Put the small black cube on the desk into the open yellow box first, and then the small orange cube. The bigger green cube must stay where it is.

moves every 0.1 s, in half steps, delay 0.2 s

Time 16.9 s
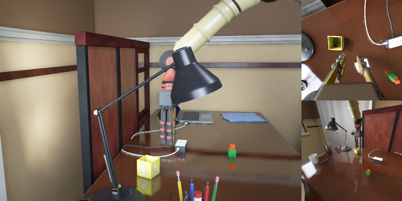C510 R522574500499600500545501589040e606440495

R602496550500488498500
R602496550502488498500
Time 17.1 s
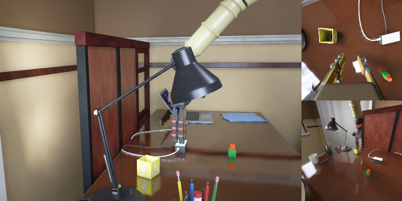C510 R532574505499600500542501591041e611433498

R602496550502488498500
R600496548500490498500
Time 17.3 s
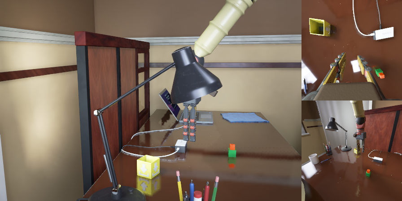C510 R543574510499600499538501593041e616427502

R600496548500490498500
R600496548500488498500
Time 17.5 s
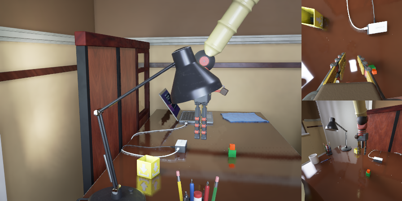C510 R557574517499600500532501595041e623421507

R598500549502488498500
R594506547502490498500
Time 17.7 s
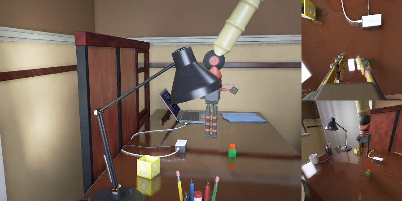C510 R565574521499600500530501596041e625419508

R577518536500492498500
R554528526500492498500
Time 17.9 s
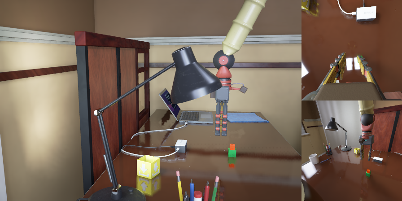C510 R576574527499600500525501597041e630416512

R529530514
R512524503
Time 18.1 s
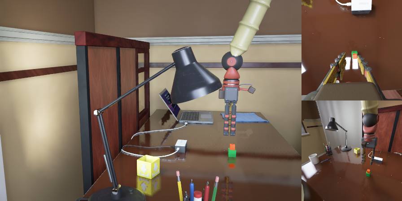C510 R584576531499600499522501598041e632415515

R504512498502500500500
hold
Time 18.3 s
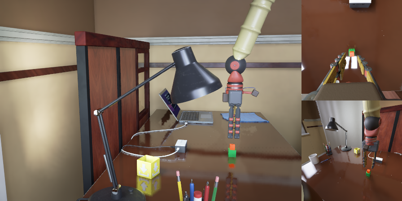C510 R588580533500600499520501598041e632417517

hold
hold
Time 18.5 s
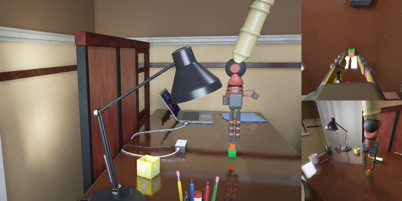C510 R588582533500600500520500598041e631418517

hold
hold
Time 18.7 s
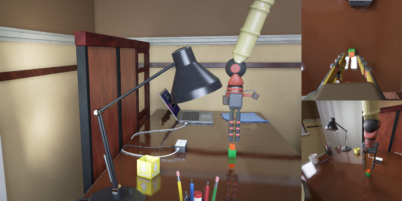C510 R588582532500600500520500598041e631418517

R500498500
hold
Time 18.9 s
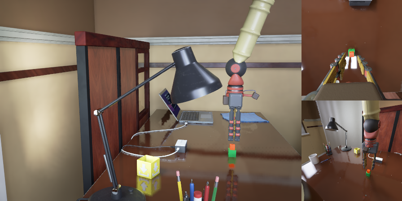C510 R588582533500600500520500598041e631418517

hold
R502496500
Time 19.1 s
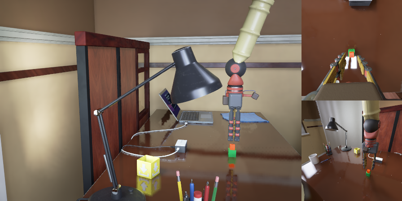C510 R588582533500600500520500598041e631418517

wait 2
R502510500
R502522500500498500500
R504528498
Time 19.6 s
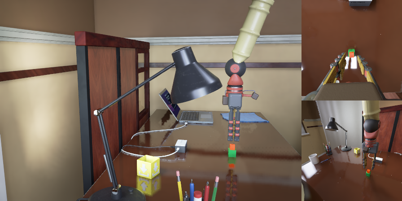C510 R588582533500600500520500598041e631418517

R502526498
R502520500
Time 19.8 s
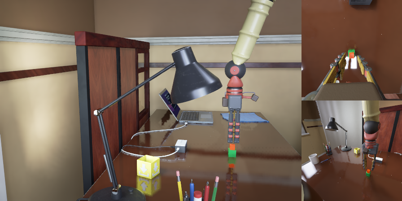C510 R588585533500600500519500598041e629421518

R504512500
R504504500
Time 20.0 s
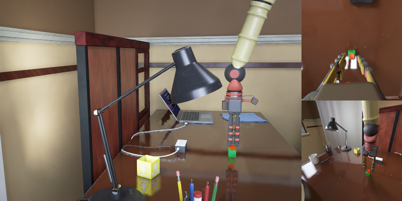C510 R587588533500600500519500598041e628423518

hold
hold
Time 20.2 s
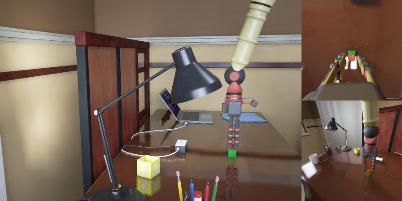C510 R587590533500600500519500598041e627425519

R502496500500500500473
hold
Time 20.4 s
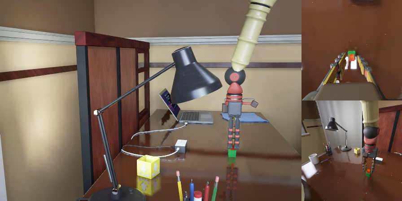C510 R588590533500600500519500598041e627425519

hold
hold
hold
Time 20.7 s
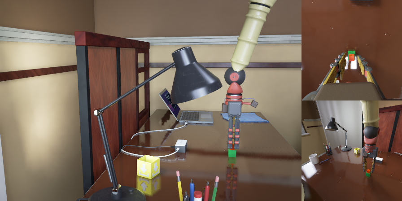C510 R587590533500600500519500598041e627425519

hold
hold
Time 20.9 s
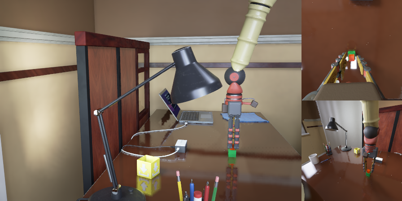C510 R587590533500600500519500598034e627425519

hold
hold
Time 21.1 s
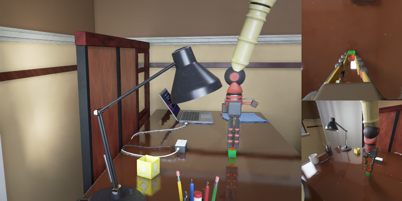C510 R588590533500600500519500598019e627425519

hold
R504476500
R500452498
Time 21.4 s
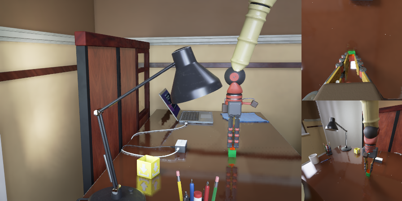C510 R588590533500600500519500598019e627425519

R481428489500504502500
R458422477500508500500
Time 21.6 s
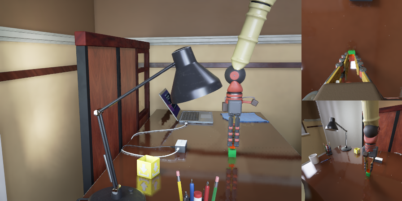C510 R588587533500600500519500598019e627424518

R431440463500510498500
R412468455500512498500
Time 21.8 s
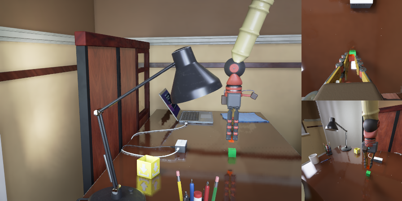C510 R585579531499600500521500598019e631418516

R402488451500512500500
R402494450498512502500
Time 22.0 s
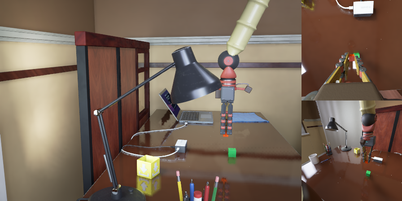C510 R576574527500600500525499597019e631416512

R406496449498512502500
R406496449500512502500
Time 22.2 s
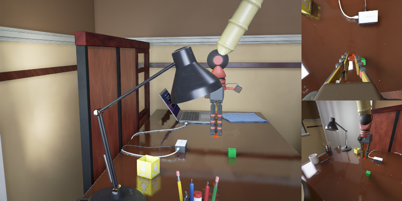C510 R565574521501600501529499596019e626418509

R406496449500512502500
R406496449498510502500
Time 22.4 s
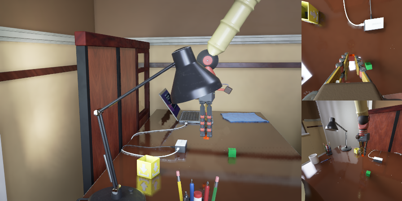C510 R551573515501600500535499594019e619424504

R404496449498510504500
R404496449500512504500
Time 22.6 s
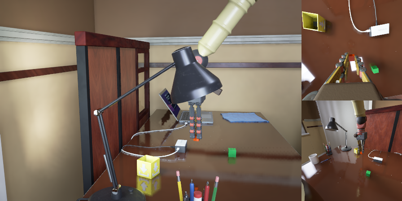C510 R543573510501600500538499593019e617427502

R404496449500512502500
R406496449500512502500
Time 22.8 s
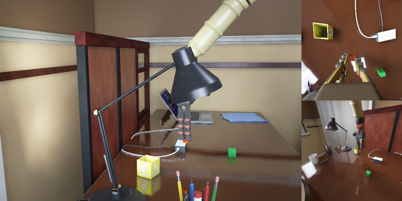C510 R533573505501600500541500591019e612432499

R408498449500512502500
R410500453500510504500
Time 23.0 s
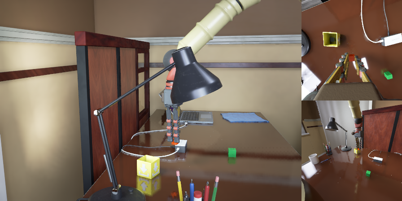C510 R522573499501600500546499589019e607439496

R425506460498508504500
R443512468498508504500
